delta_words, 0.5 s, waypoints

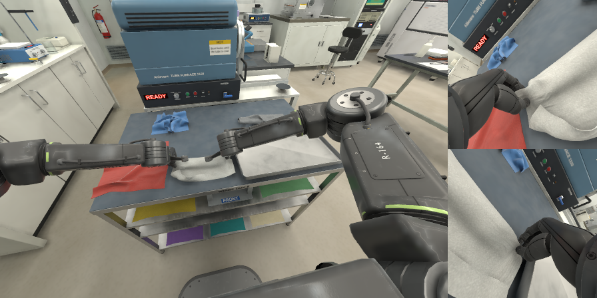R 13 486 418, 17 98 4, -23 0 97, 0, tips 13 37 102, 18 50 105, 3 48 104, -10 45 102, -23 47 92. L -202 486 376, 0 100 0, 19 0 -98, 4, tips 14 -34 102, 17 -51 105, 3 -51 105, -10 -47 102, -23 -49 92. Base. Camera 504, 0 72 69, 100 0 0

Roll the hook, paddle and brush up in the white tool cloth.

R left 1 up 19 away 4 tipleft 1 open 1t500505498i499494498m500498500r500499500l500499500 L up 18 away 4 close 3t500495499i500506498m500502499r500501500l500501500 B500500500
